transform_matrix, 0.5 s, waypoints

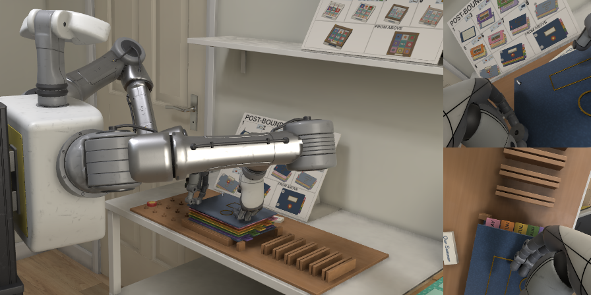R 604 60 121, 19 88 -44, -10 -43 -90, 39, tips 14 23 134, 25 78 136, 6 78 135, -11 79 131. L 528 190 86, -1 1 -100, -87 -50 0, 10, tips 17 -32 122, 18 -68 124, 7 -47 73, -11 -44 64. Base. Camera -328 -1236 697, 53 81 -26, 84 -54 3
right matrix: 0.976 -0.095 0.194 0.604 -0.216 -0.427 0.878 0.060 -0.001 -0.899 -0.438 0.121; gripper: 0.039; thumb: 0.014 0.023 0.134; index: 0.025 0.078 0.136; middle: 0.006 0.078 0.135; ring: -0.011 0.079 0.131
left matrix: 0.500 -0.866 -0.008 0.528 -0.866 -0.500 0.013 0.190 -0.016 0.000 -1.000 0.086; gripper: 0.010; thumb: 0.017 -0.032 0.122; index: 0.018 -0.068 0.124; middle: 0.007 -0.047 0.073; ring: -0.011 -0.044 0.064
base: 0.000 0.000 0.000

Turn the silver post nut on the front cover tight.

right matrix: 0.976 -0.093 0.195 0.604 -0.216 -0.423 0.880 0.060 0.000 -0.901 -0.434 0.113; gripper: 0.051; middle: 0.007 0.101 0.137; ring: -0.011 0.079 0.132
left matrix: -0.549 -0.836 -0.002 0.529 -0.836 0.549 0.011 0.191 -0.008 0.008 -1.000 0.085; gripper: 0.000; thumb: 0.018 -0.041 0.120; index: 0.019 -0.060 0.120; middle: 0.007 -0.048 0.068; ring: -0.011 -0.045 0.061
